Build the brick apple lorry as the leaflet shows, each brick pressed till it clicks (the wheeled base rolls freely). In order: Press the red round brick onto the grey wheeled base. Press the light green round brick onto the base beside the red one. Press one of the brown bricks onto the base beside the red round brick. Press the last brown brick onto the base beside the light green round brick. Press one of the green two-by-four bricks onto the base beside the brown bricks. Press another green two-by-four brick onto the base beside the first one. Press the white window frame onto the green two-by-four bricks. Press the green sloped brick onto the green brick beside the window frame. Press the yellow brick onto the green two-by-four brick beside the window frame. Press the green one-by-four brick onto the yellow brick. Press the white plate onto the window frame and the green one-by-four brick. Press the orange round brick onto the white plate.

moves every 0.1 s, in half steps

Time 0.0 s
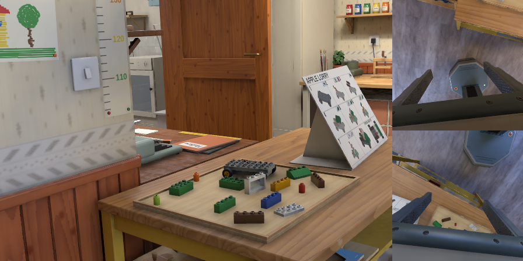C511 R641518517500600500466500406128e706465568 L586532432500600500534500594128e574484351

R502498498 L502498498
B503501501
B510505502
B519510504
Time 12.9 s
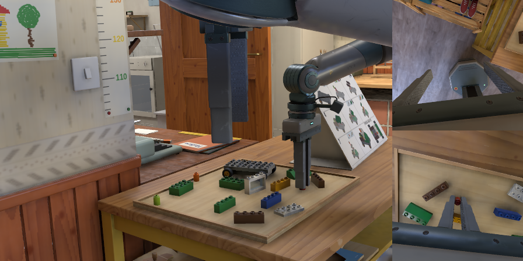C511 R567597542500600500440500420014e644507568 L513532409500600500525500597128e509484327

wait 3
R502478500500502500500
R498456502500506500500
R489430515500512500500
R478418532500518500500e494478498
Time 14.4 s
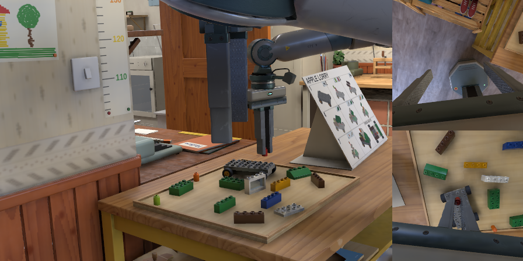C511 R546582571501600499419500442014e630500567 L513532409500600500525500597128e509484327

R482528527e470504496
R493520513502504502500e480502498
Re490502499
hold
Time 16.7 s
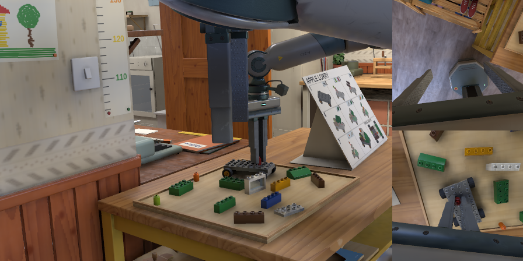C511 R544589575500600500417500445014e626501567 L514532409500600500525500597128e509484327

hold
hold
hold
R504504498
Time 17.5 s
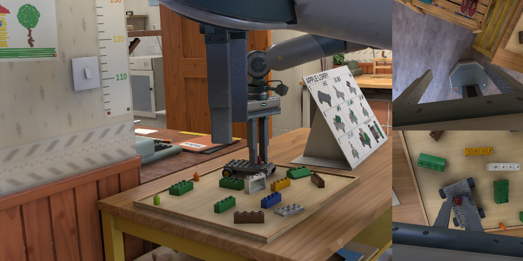C511 R544590575500600500417500445031e627501567 L513532409500600500525500597128e509484327

hold
hold
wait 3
R502476498
R500454496
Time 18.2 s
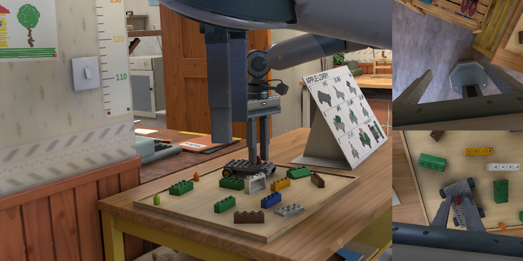C511 R544588575500600500417500445030e627501567 L513532409500600500525500597128e509484327

R493424490500502500500
R483412481500506500500
R451428462500516500500
R421454440500526498500
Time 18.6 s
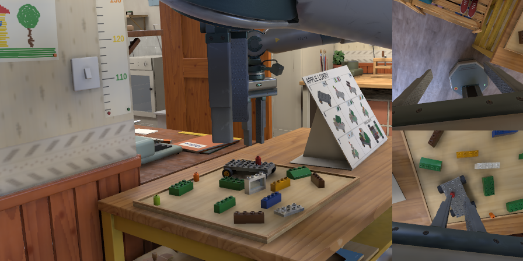C511 R539575571499600499414499450030e626498566 L514532409500600500525500597128e509484327

R398480426500534498500
R392492420500538498500e381472465
R393498420502540500500
R393496420502538502503
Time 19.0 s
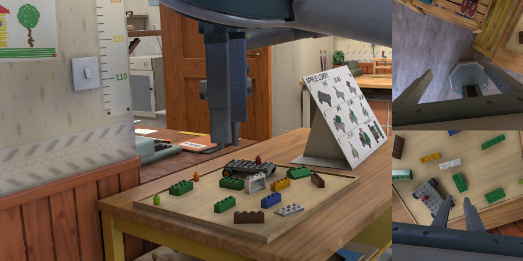C511 R522574559501600500405501468030e606493561 L513532409500600500525500597128e509484327

R395498418500538502500
R393496418500538502500
R393498418500538502500
R392498420500538502500
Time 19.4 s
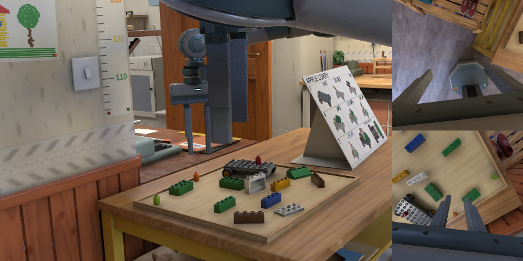C511 R501574544501600500400501493033e587491552 L513532409500600500525500597128e509484327

R393500420500538502500e388500420
R395504420500538502500e389508414
R404522427502536502500
R417540436500534502500
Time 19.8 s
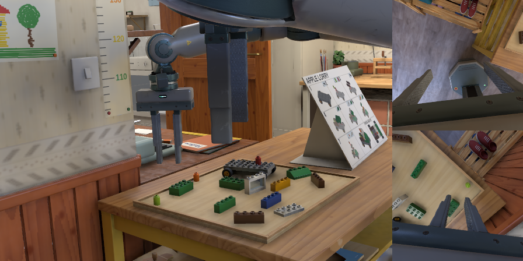C511 R483576531501600500401501516033e569492538 L513532409500600500525500597128e509484327

R442554454500528502500
R466558473500522502500
R487546489
R498528496
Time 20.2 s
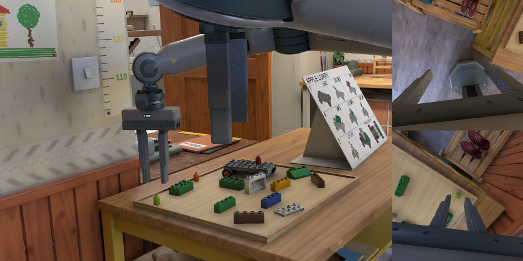C511 R476585526500600500404501528033e560499530 L513532409500600500525500597128e509484327

hold
hold
R502498498500500500500
hold
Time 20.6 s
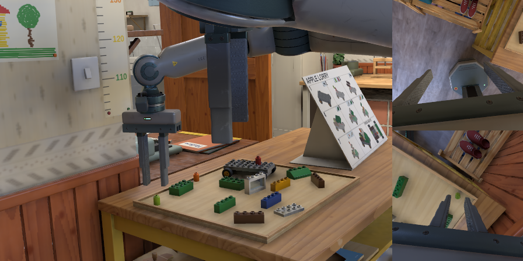C511 R476587526500600500404500528033e560500530 L513532409500600500525500597128e509484327

hold
R502514500
R502532500
R502546500
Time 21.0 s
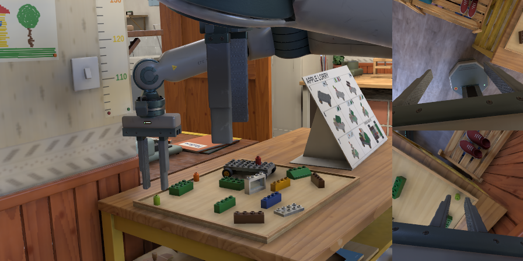C511 R476590526500600500404500528033e560501530 L513532409500600500525500597128e509484327

R502546500
R502536500
R504526498
R502514498
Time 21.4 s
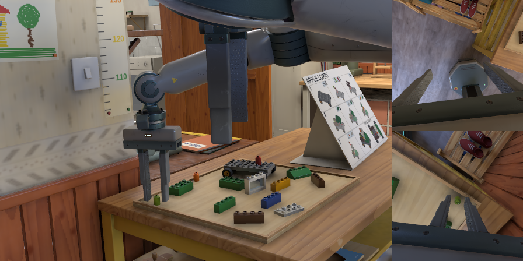C511 R476596526500600500404500528033e559506530 L513532409500600500525500597128e509484327

R502506498
hold
hold
R502498500500500500467
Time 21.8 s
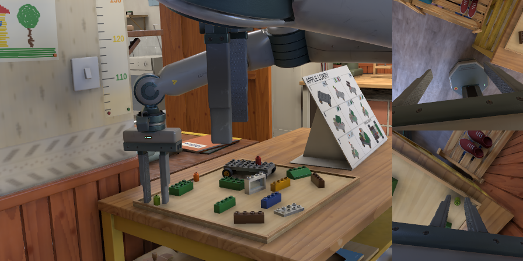C511 R476598526500600500404500528033e559506529 L513532409500600500525500597128e509484327

hold
hold
hold
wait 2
R506476498500504500500
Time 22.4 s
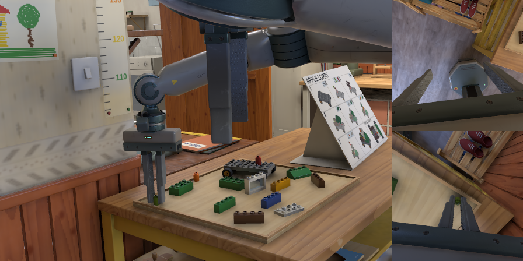C511 R476598526500600500404500528014e559507529 L513532409500600500525500597128e509484327

R510454501500508500500
R525424512500518500500
R546412525500526500500e541440537
R575422540500532500500
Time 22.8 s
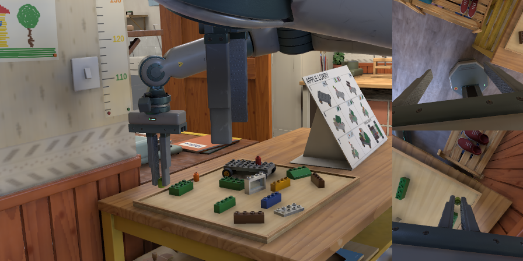C511 R481586529500600500408500539014e563499534 L513532409500600500525500597128e509484327

R598444553500536500500
R615470561500538498500
R622486567500538498500
R624496567500538498500
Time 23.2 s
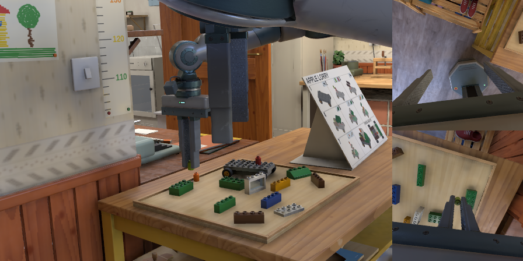C511 R500580540500600500419499559014e580492548 L513532409500600500525500597128e509484327

R624498567500538498500
R623498565500538498500e609496556
R621498565498538498500e614514553
R621498565500538500500e616524549
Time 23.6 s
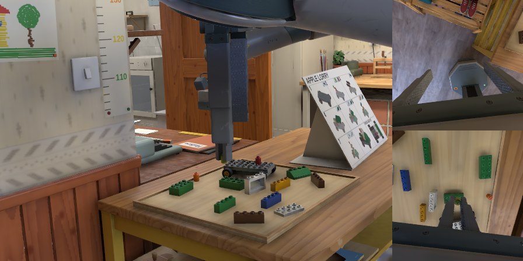C511 R521580552500600500435500576014e601491559 L513532409500600500525500597128e509484327

R621498565500538498500
R617498563500538498500
R609498560500534498500
R592502549500528500500
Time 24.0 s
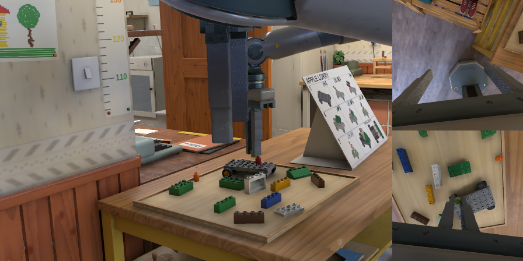C511 R541581563500600500453500588014e623496566 L514532409500600500525500597128e509484327

R573504538500522500500
R548506524
R525508512
R510506501502502498500
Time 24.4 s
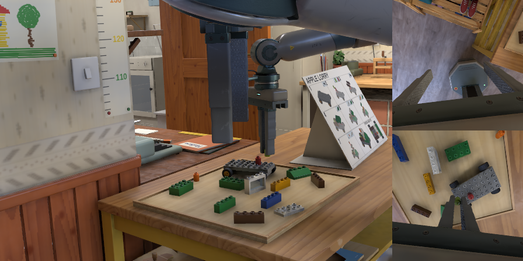C511 R549582568499600499460500592014e633499568 L514532409500600500525500597128e509484326

hold
R502498498
hold
hold
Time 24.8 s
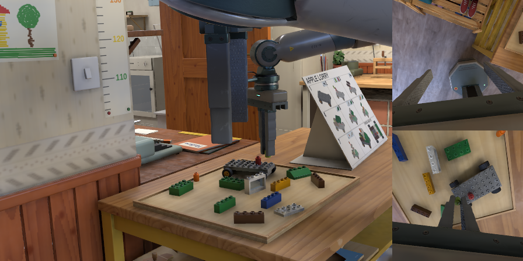C511 R549583568500600500460500592014e633500568 L513532409500600500525500597128e509484327

R500506498
R500518498
R500524498
R500524498
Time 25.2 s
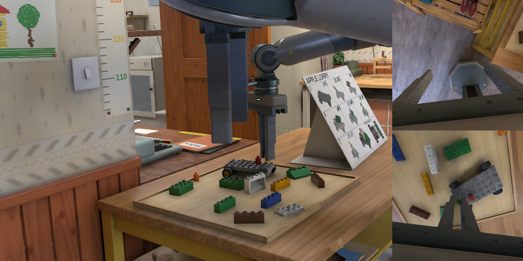C511 R549586568501600500460500592014e632500568 L513532409500600500525500597128e509484327

R500518498
R502512498
hold
hold
